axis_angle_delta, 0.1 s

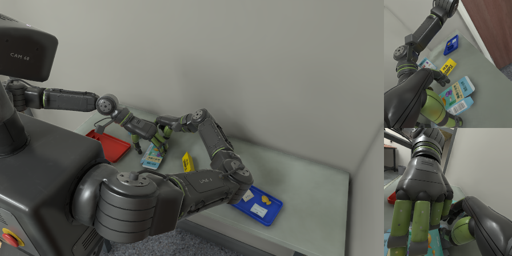R 505 14 19, -26 42 -87, 38 87 31, 13, tips 15 33 124, 24 61 126, 6 61 125, -10 40 66, -21 39 60. L 433 -11 27, 4 -25 -97, -11 96 -26, 79, tips 15 2 124, 23 -92 126, 6 -92 125, -10 -40 66, -21 -39 59. Base. Camera -190 -440 773, 70 31 -65, 42 -91 1

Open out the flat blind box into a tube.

right position: -0.1 0.0 -0.6; rotation: -0.91 0.32 0.27 0.2; gripper: 2.3; thumb: -0.3 -1.0 0.2; middle: 0.0 0.0 0.0; ring: 0.0 0.0 -0.1; little: 0.0 0.0 -0.1
left position: 0.0 -0.2 -0.5; rotation: 0.99 0.16 -0.05 0.7; gripper: 8.4; thumb: 0.0 0.4 -0.1; index: 0.0 0.0 0.0; middle: 0.0 0.0 0.0; ring: 0.0 0.0 0.0; little: 0.0 0.0 -0.1
